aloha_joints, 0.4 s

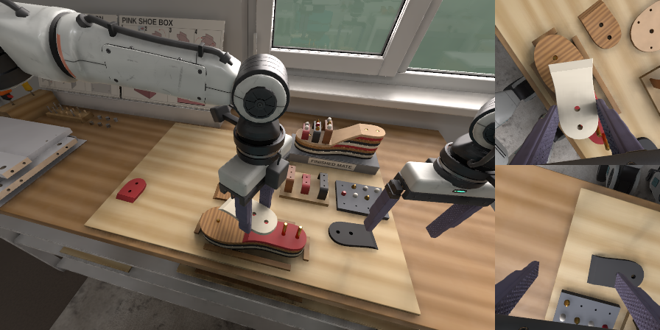R joints 94 57 -95 111 -88 88 -131, 430 -264 79, 0 0 -100, -8 100 0, 119. L joints 110 21 -103 109 106 -79 -32, 380 42 118, 0 0 -100, 90 -44 0, 58. Torso joints 268. Base. Camera 150 15 481, 70 13 -70, 19 -98 0
[1.911, 0.370, -1.795, 1.901, 1.844, -1.380, -0.562, 0.45, 1.648, 1.003, -1.651, 1.931, -1.538, 1.541, -2.293, 0.93, 0.268, 0.000, 0.000, 0.000]

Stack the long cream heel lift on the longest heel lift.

[1.929, 0.213, -1.801, 1.781, 1.890, -1.354, -0.244, 0.38, 1.647, 1.003, -1.651, 1.930, -1.538, 1.540, -2.293, 0.93, 0.269, 0.000, 0.000, 0.000]
